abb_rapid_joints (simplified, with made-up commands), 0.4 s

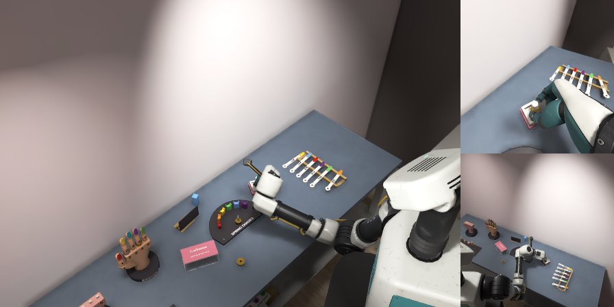R joints 18 11 91 -32 -86 109, 511 -429 57, 49 -13 -86, -23 -97 1, 5, tips 16 33 124, 16 62 125, 7 45 63, -10 43 56, -22 42 51. Torso joints 320. Base. Camera 175 569 1262, 29 -65 -71, -93 -38 -4
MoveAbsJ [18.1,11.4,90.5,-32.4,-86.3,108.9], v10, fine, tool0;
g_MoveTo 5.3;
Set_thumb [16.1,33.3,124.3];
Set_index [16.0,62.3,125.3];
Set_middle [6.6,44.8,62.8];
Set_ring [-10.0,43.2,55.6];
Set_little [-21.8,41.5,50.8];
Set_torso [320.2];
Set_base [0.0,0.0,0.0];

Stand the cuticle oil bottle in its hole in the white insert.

MoveAbsJ [14.3,11.1,91.5,-34.4,-80.6,114.3], v40, fine, tool0;
g_MoveTo 0.0;
Set_thumb [18.2,49.6,119.2];
Set_index [18.1,46.0,119.8];
Set_middle [6.5,44.3,63.1];
Set_ring [-10.3,42.7,55.8];
Set_little [-21.2,40.9,50.9];
Set_base [-0.1,-0.1,0.0];
